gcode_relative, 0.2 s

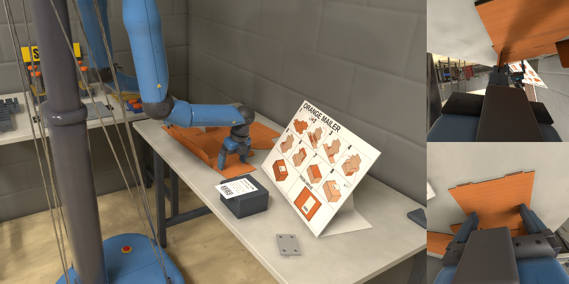R 415 -202 18, 0 26 -97, -100 0 0, 94. L 337 167 53, -1 -85 -53, 92 -22 34, 2. Base. Camera -344 -1199 725, 50 74 -44, 84 -55 3

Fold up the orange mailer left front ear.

T2 G91 G1 X1.8 Y1.2 Z-1.0 A-0.3 B13.7 C9.3 S0.0
